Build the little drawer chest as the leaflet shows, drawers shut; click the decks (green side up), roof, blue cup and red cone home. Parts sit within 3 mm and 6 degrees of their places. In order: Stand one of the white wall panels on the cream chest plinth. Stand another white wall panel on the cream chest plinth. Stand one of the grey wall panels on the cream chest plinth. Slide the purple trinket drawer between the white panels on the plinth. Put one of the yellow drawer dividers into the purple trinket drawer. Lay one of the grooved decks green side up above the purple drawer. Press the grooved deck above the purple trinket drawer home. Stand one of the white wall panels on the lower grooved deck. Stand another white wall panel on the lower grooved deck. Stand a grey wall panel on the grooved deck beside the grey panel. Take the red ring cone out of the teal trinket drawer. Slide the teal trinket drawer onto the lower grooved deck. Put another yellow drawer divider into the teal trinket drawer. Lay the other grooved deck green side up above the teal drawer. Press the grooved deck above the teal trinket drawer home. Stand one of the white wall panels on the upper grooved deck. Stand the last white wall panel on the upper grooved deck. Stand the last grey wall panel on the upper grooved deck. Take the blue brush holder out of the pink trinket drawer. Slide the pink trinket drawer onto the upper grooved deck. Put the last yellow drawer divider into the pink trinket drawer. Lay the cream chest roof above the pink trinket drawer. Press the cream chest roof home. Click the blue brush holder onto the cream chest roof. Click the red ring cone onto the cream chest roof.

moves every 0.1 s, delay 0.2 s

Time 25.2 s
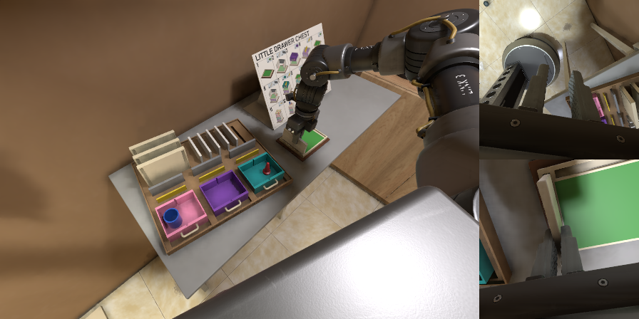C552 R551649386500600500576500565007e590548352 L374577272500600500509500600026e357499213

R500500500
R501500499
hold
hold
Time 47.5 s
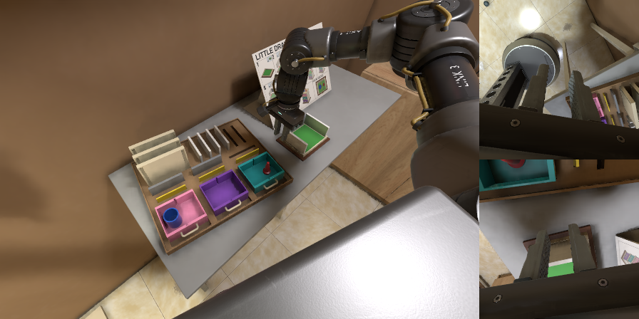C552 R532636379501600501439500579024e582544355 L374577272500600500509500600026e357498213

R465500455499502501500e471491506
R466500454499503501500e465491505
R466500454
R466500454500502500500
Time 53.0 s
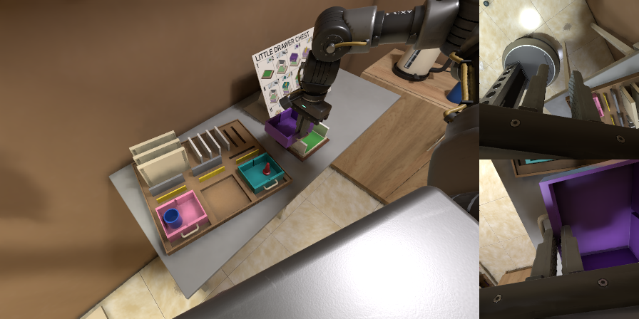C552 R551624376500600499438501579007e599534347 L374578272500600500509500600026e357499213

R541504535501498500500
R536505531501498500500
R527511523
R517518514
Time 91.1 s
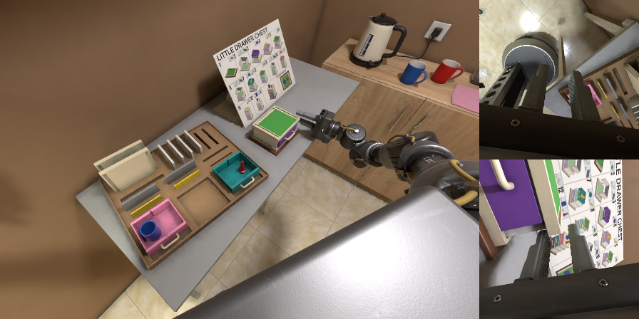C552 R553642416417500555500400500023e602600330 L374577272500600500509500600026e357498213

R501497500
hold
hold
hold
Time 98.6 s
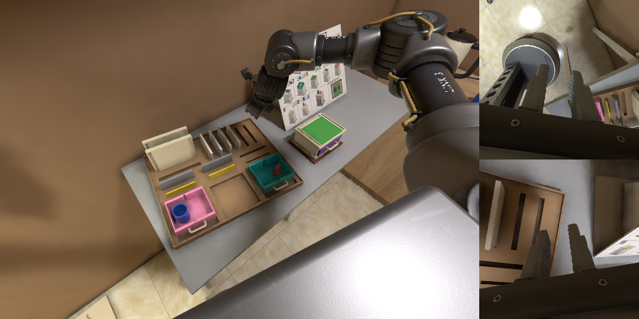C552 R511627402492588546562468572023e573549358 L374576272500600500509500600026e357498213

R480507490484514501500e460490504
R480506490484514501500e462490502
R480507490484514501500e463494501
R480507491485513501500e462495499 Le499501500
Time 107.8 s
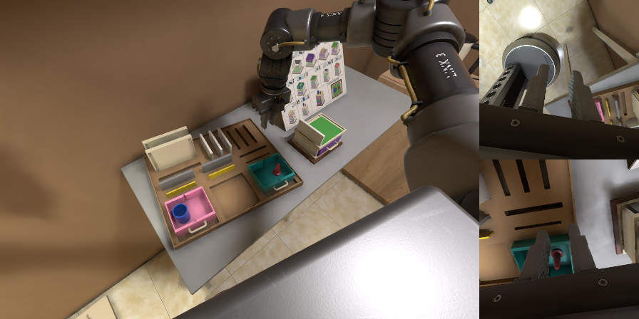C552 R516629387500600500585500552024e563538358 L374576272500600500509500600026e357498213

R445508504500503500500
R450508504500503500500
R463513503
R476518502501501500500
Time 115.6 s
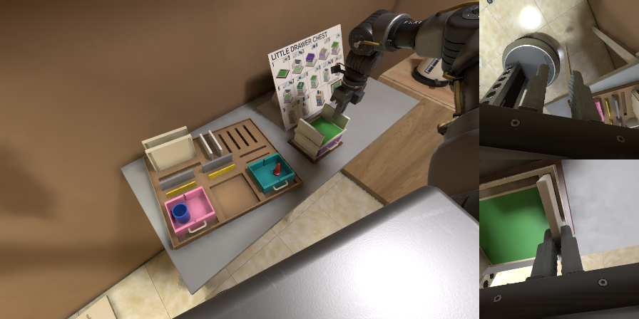C552 R587633403500600500580500560007e601541347 L374576272500600500509500600026e357498213

R500503500e501505500
Re501502500
hold
hold
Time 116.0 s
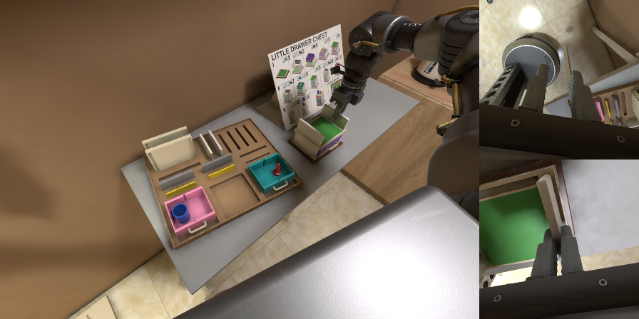C552 R587634403500600500580500560007e601543347 L374576272500600500509500600026e357498213

hold
R500501500500500500512
hold
hold
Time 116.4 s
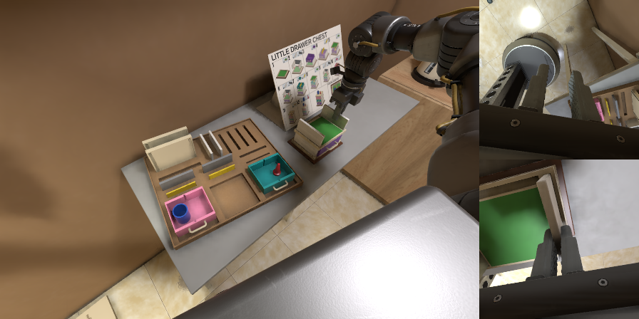C552 R587634403500600500580500560007e601543347 L374576272500600500509500600026e357498213

hold
hold
hold
R500494500
R500488500
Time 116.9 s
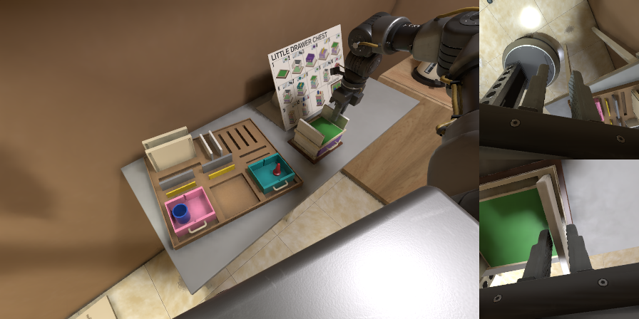C552 R587635403500600500580500560019e601543347 L374576272500600500509500600026e357498213

R500479500
R499473499500499500505
R492473497500497500500
R483478493500494499500
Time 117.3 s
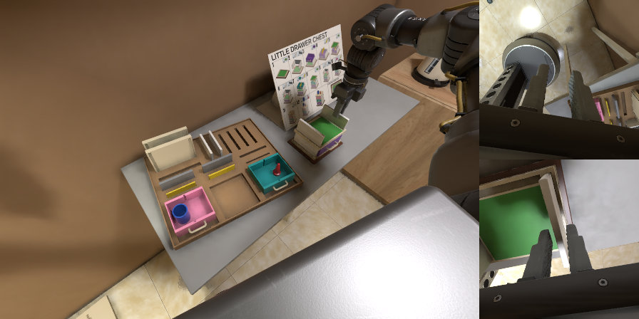C552 R587628403500600500580500560019e602540346 L374576272500600500509500600026e357498213

R469486489500489499500
R459491485500485500500e495490501
R451493482500482500500e491489503
R448493481500481500500e487490505
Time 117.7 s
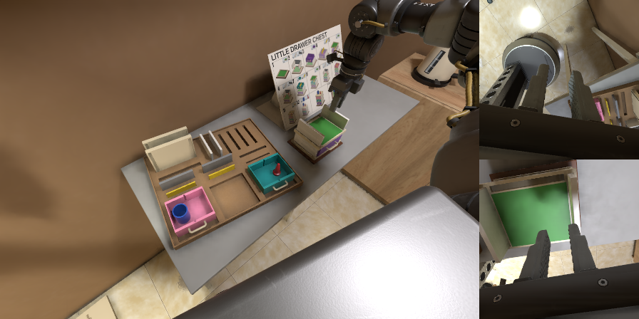C552 R576621399500600501571499571024e601536346 L374576272500600500509500600026e357498213

R447493481499480500500e481491508
R447494481499480501500e479493509
R447496481499480501500e477492509
R447499480500480501500
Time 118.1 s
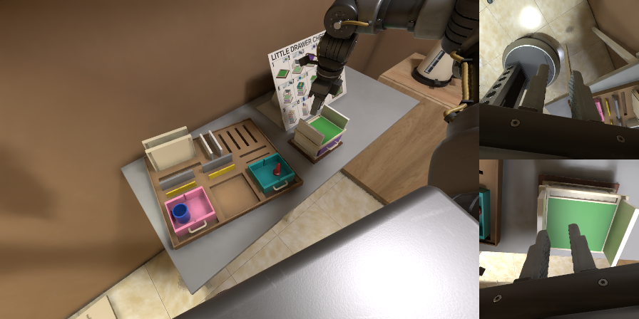C552 R559618393501600500552499585024e597533348 L374576272500600500509500600026e357498213

R447501480500480500500
R447503480500480500500
R448505481499480500500
R448507481499480501500e462499510
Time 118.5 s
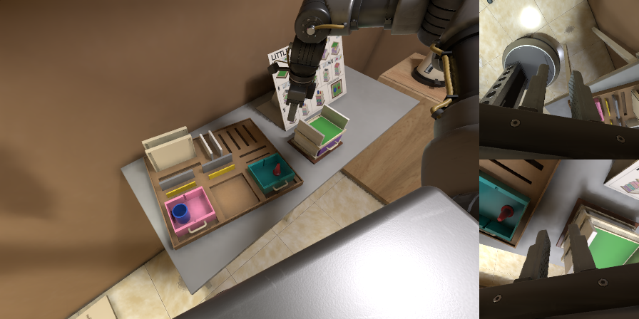C552 R538618385500600501528499596024e587530352 L374576272500600500509500600026e357498213

R449510482500480501500e460501509
R449512481500480500500e458502508
R448515480500480500500e454506507
R447515481500480501500e453507505
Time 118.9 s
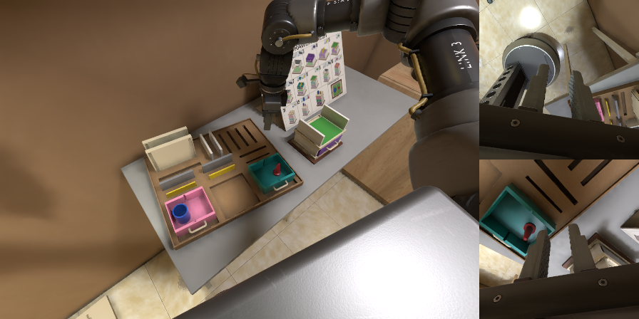C552 R515622377500600500497500600024e568531356 L374576272500600500509500600026e357498213

R449517481500480501500e454510503
R450516482500481500500e451508500
R454516483500482500500
R458515485500484500500
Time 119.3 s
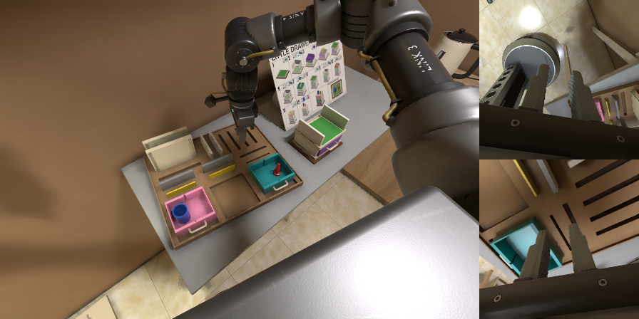C552 R495629369500600500470500595024e549534358 L374576272500600500509500600026e357498213

R469518488500488501500
R481521493500493501500
R492521497500496501500
R498516499
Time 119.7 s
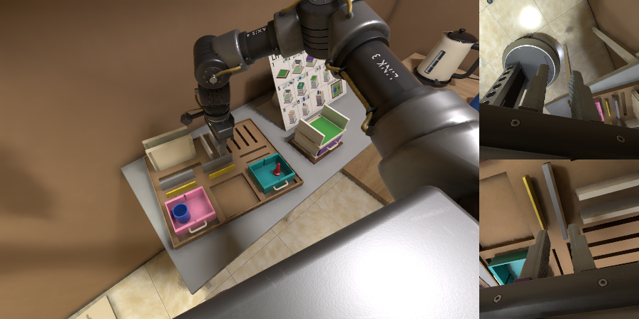C552 R482635365500600500455500589024e537537357 L374576272500600500509500600026e358498213

R501510500500500500500
hold
hold
hold
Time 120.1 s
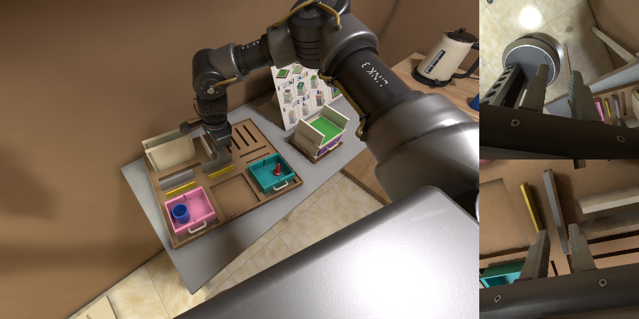C552 R481640364500600500453500588024e534542357 L374576272500600500509500600026e357498213

hold
R500505500
R500511500
R500520499
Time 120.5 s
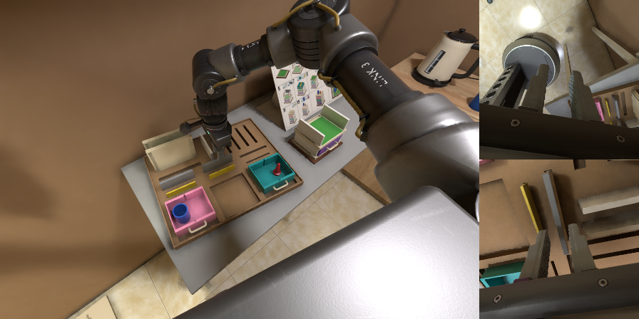C552 R481641364500600500453500588024e534542357 L374576272500600500509500600026e357498213

R500523500500499500500
R500522500
R500516500
R500509500
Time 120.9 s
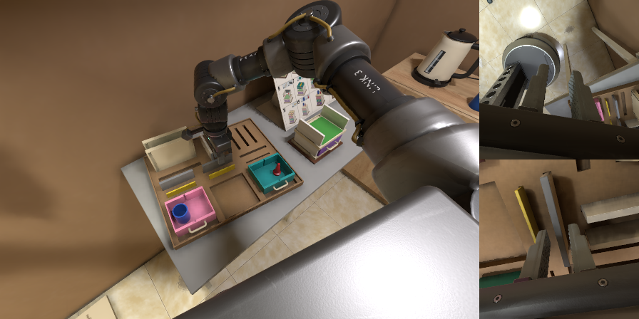C552 R481649364500600499452501588024e533548357 L374576272500600500509500600026e357498213

hold
hold
R500500500500500500476
hold
hold
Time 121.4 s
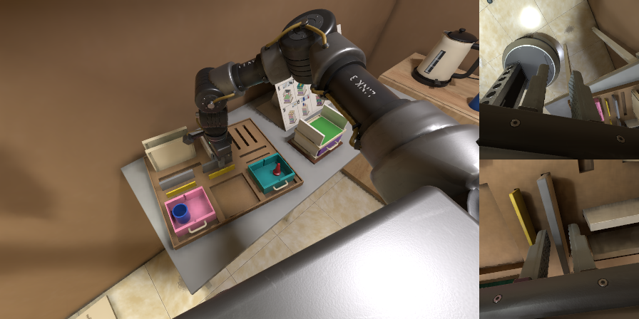C552 R481651364500600500452500588024e532550357 L374576272500600500509500600026e357498213

hold
hold
hold
R501494500
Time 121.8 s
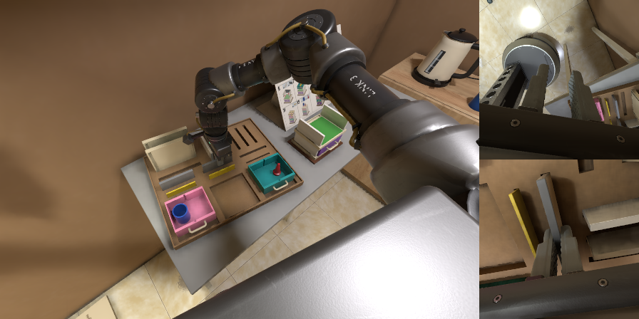C552 R481651364500600500452500588007e532550357 L374576272500600500509500600026e357498213

R501486500e502488500
R500475500e503479500
R500467499
R500455499
R502449501
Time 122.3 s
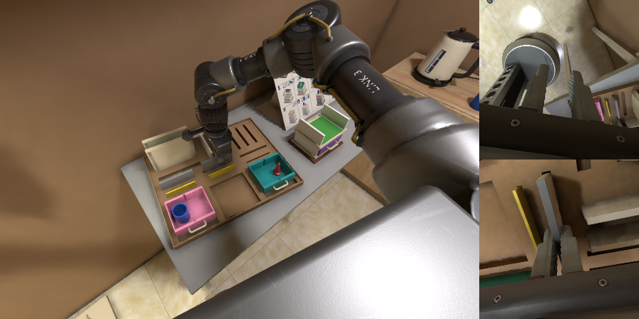C552 R481645364500600500452500588007e534543357 L374576272500600500509500600026e357498213

R507445506
R515448511
R527458520500499500500e526469497
R537469528500498500500
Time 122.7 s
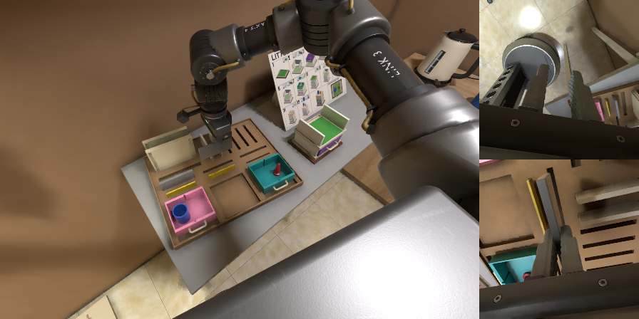C552 R482628365500600500452500588007e537533356 L374576272500600500509500600026e357498213

R543481533500497500500
R545487535
R546490536500498499500
R546490536500498499500
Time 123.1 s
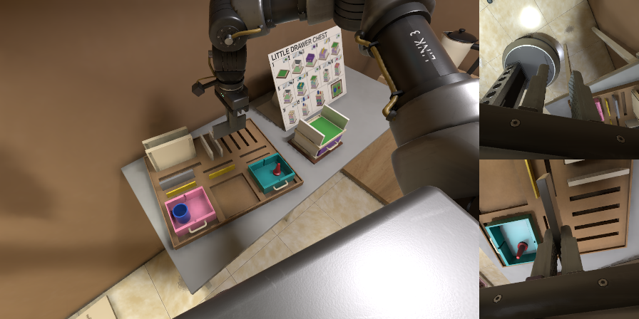C552 R496614376499600500450500586007e553523356 L374576272500600500509500600026e357498213

R546489535500497500500e524493497
R546490535501497500500
R546490535
R547491535501498500500
